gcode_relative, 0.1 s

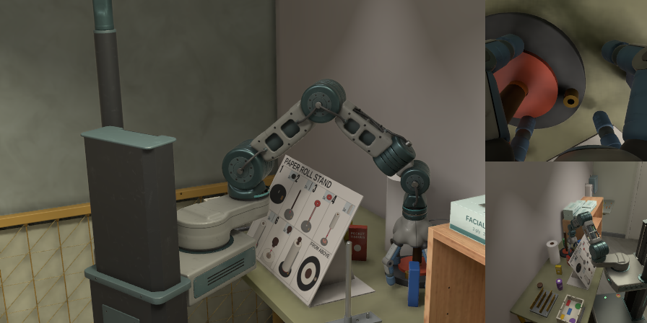R 393 -416 33, 8 2 -100, -87 49 -6, 120, tips 0 -73 158, 65 0 158, 0 66 158, -74 0 158. Base. Camera -1121 -1092 808, 75 60 -28, 62 -78 -3

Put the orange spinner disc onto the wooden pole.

G91 G1 X0.0 Y0.0 Z0.0 A0.0 B0.0 C0.0 S117.4
M100 (thumb) 0.0 -1.9 0.6
M100 (index) 2.2 0.0 0.9
M100 (middle) 0.0 1.2 0.9
M100 (ring) -5.1 -1.0 0.2
